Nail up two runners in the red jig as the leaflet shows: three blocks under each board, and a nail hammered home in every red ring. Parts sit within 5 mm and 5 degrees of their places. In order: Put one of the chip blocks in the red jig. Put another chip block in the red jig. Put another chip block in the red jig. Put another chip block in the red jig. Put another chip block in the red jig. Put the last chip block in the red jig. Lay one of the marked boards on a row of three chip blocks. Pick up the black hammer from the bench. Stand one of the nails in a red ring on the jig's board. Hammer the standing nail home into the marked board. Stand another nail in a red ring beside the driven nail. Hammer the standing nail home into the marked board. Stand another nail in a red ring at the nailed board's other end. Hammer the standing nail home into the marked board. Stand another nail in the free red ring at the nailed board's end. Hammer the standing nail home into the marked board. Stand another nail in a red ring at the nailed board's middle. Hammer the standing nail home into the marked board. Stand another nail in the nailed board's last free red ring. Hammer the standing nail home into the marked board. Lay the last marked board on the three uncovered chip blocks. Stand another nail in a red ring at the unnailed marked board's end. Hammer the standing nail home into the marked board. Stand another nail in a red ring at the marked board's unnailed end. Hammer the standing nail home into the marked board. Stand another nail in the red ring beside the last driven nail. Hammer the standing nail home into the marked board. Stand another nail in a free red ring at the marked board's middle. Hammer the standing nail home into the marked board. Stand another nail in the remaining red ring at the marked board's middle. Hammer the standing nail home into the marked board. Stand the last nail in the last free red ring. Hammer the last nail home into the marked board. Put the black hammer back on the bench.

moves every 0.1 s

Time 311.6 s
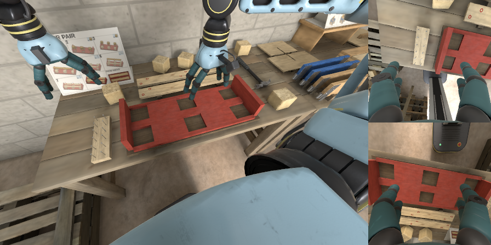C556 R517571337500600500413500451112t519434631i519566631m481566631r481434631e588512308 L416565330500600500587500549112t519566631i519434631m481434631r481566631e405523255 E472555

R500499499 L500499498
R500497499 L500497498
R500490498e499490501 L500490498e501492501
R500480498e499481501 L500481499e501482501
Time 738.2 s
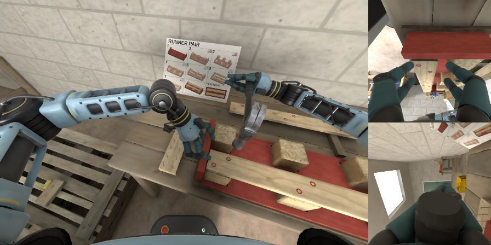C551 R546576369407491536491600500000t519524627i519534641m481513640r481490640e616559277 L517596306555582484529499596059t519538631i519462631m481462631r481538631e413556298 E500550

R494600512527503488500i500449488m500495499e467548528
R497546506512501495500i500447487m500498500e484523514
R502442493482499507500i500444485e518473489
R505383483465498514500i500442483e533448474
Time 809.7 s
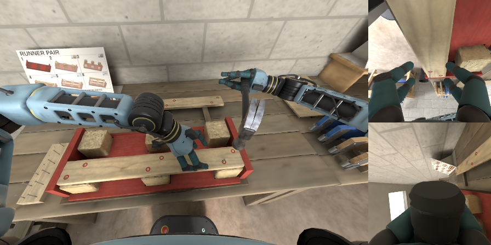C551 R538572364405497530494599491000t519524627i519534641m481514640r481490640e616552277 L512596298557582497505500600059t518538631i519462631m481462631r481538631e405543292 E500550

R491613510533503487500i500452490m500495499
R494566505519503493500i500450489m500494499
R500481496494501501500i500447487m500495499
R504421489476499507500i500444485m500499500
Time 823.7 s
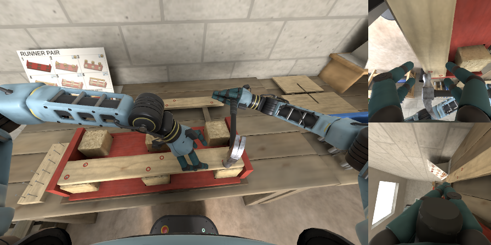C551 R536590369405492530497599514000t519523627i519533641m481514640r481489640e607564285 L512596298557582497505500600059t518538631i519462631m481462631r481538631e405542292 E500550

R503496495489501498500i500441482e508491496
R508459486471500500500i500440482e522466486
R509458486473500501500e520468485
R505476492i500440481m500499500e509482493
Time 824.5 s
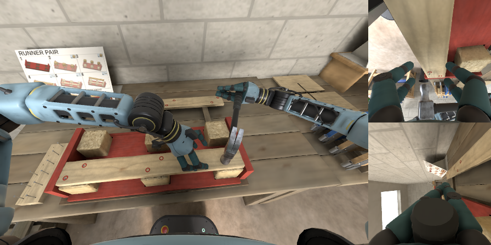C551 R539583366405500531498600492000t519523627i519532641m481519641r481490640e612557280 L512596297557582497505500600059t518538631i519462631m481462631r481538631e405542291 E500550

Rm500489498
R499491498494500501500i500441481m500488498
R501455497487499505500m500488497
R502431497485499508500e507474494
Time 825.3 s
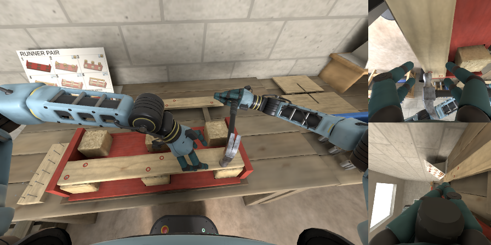C551 R537595368405496531500599514000t519523627i519532641m481505638r481490640e608563283 L512596298557582497505500600059t518538631i519462631m481462631r481538631e405542292 E500550

R500483497494501501500m500498500e506491497
R505422489475499507500m500505501e521461487
R507397487469497510500m500504501e523451481
R505413489472498509500m500504501e514461486 Le499501500
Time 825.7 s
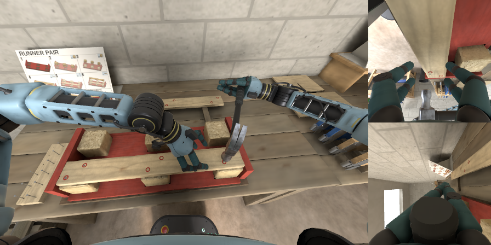C551 R539577366405497531495600495000t519522627i519532641m481514640r481489640e613555279 L512596297557582497505500600059t518538631i519462631m481462631r481538631e405542292 E500550

R498498498497500500500m500495499e498499504
R492594508527502490500m500498500e476545522
R491617509534503487500m500497500e471557525
R494575504m500497500e480538516
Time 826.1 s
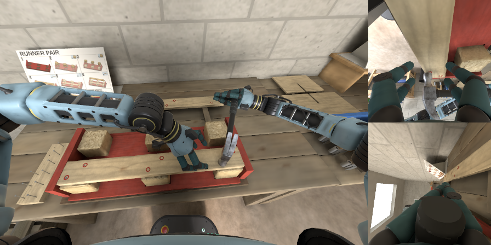C551 R538595368405497531501599513000t519523627i519532641m481512640r481490640e609563283 L512596297557582497505500600059t518538631i519462631m481462631r481538631e405542291 E500550

R499490496496501501500e504495498
R504425490477499507500m500498500e520463486
R506397487470498510500m500501500e523452481 Le500500500
R505407489471498510500m500501500e517460484
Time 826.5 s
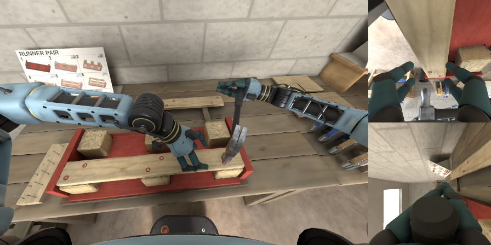C551 R539574366405497531494599492000t519522627i519532641m481518641r481490640e613556279 L512596297557582497505500600059t518538631i519462631m481462631r481538631e405542292 E500550

R499488497494499502500m500495499e499495502 Le499503500
R492585507524502490500m500495499e479540521
R491617509534503487500m500495499e471556526
R494580505523503491500m500495499
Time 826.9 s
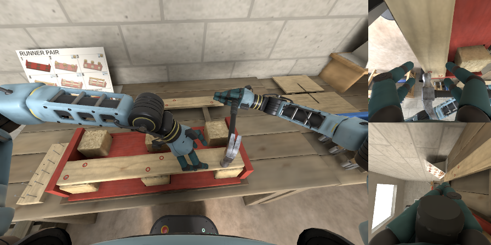C551 R537594367405497531500599512000t519523627i519532641m481513640r481490640e609562282 L512596298557582497505500600059t518538631i519462631m481462631r481538631e405542291 E500550

R499497498499501500500m500492498
R504430491479499507500m500496499
R506399489471498510500m500499500e523451482
R506404489470498510500m500499500
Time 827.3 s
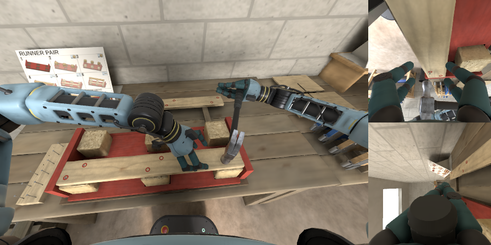C551 R539575366405496531494600493000t519522627i519532641m481516640r481490640e613556280 L512596297557582497505500600059t518538631i519462631m481462631r481538631e405542292 E500550

R500478497491500503500m500497500
R493576506522502491500m500496500
R491617509535503487500m500495499e471556525
R493586506525503490500m500495499
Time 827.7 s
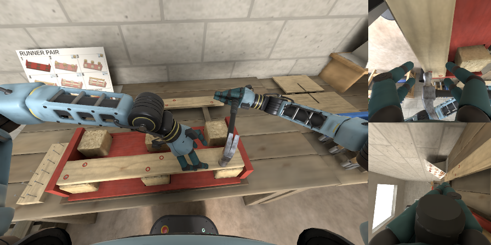C551 R538590367405497531499600508000t519523627i519532641m481514640r481490640e610562282 L512596298557582497505500600059t518538631i519462631m481462631r481538631e405542292 E500550

R498506498501502499500m500493499
R503434491480499506500m500498500
R506400488471498510500e523453482
R506399488470497511500m500499500e517454483 Le499500500
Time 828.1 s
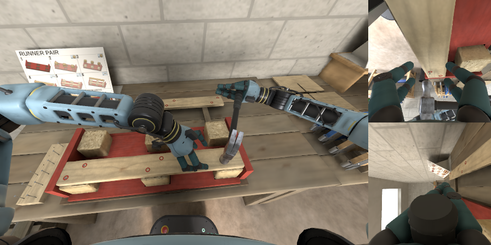C551 R539576365405497531494600494000t519522627i519532641m481518641r481489640e613557279 L512596297557582497505500600059t518538631i519462631m481462631r481538631e405542292 E500550

R500468496488499504500i500454489m500492499e503484498
R493568506519502492500i500451488m500492498e483532518
R490616509534503487500i500449487m500493498e471556527
R493590506527503490500i500445485
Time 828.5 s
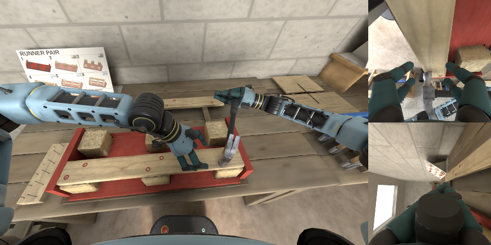C551 R537593367405497531500599511000t519523627i519533641m481510639r481490640e610561282 L512596298557582497505500600059t518538631i519462631m481462631r481538631e405542292 E500550

R498514499504501498500i500444484m500496499
R503440492482499505500i500441482m500500501
R506402488471498510500
R506398488469498511500i500440481e519454482 Le499501500
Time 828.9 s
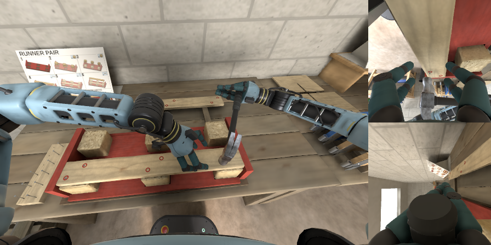C551 R538577365405497531495600494000t519523627i519532641m481518641r481489640e613557279 L512596297557582497505500600059t518538631i519462631m481462631r481538631e405542292 E500550

R501459495486499505500i500442481m500495499e505479496
R494558505516501493500i500441481m500492498e485525516
R490615509534503487500m500492498e471555528
R492596506528503490500e475549521
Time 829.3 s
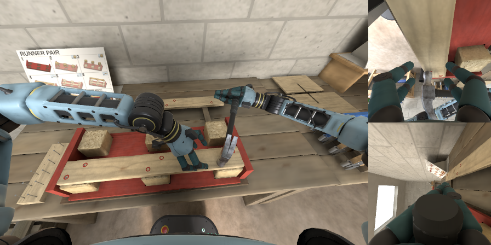C551 R537593367405497531500599511000t519523627i519532641m481511639r481490640e611560281 L512596298557582497505500600059t518538631i519462631m481462631r481538631e405542292 E500550

R497523500507502497500m500495499
R503447492483499505500m500499500
R506405488471498509500m500501501
R507398488468497511500e519453482 Le499501500
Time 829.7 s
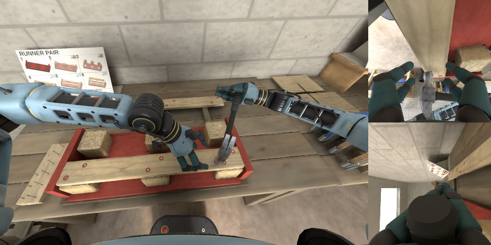C551 R538578365405497531495600496000t519522627i519532641m481518641r481490640e613558279 L512596297557582497505500600059t518538631i519462631m481462631r481538631e405542292 E500550

R502450494483498506500m500497500e506476495
R495548504513501495500m500492499e487520515
R490612509533503487500m500490498e472554527
R492599507529503489500
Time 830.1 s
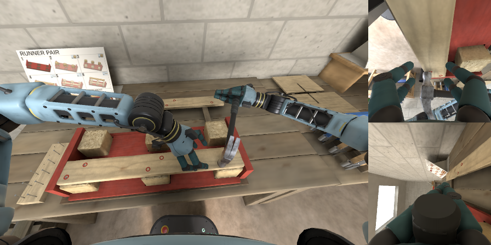C551 R537592366405497531500599510000t519523627i519532641m481512640r481490640e611559281 L512596298557582497505500600059t518538631i519462631m481462631r481538631e405542292 E500550

R498538504508502496500m500491498
R506477504483501502500m500498500
R510452506472499504500m500501500
R508459506477499503500m500503500
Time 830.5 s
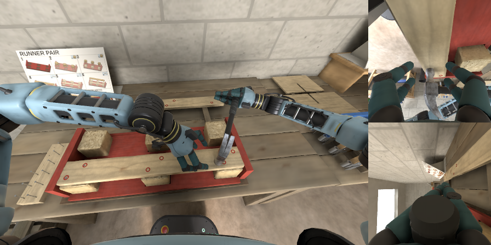C551 R539588368405500532499600496000t519522627i519532641m481517641r481490640e610561282 L512596297557582497505500600059t518538631i519462631m481462631r481538631e405542292 E500550

R504479504m500499500
R501492500m500495499
R500497498496499501500m500494499
Rm500491499
